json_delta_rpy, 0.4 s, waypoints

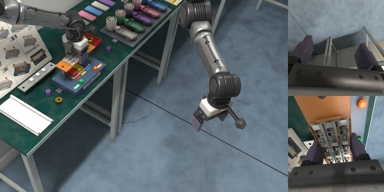R -53 -160 113, 0 0 -100, 86 51 0, 58. L 512 105 212, 0 0 -100, 0 -100 0, 94. Base. Camera 906 -474 1022, -53 39 -75, 48 87 12

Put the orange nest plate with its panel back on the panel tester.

{"right": {"position": {"x": -0.4, "y": -0.4, "z": -9.7}, "rotation": {"roll": -0.1, "pitch": 0.0, "yaw": 0.0}, "grip": 0.50}}
